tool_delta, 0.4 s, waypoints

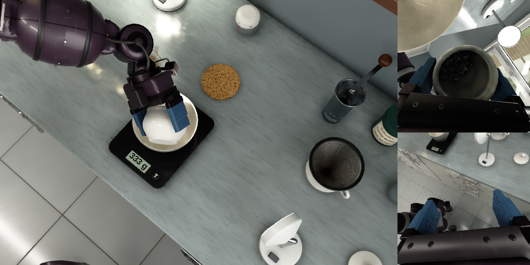R 51 680 -259, 2 60 80, 100 3 -5, 94. L -65 821 290, 34 53 -78, 73 -67 -14, 88. Camera 996, 1 95 32, 100 -1 0

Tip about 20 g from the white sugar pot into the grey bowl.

R500500500 L498497494482477483490
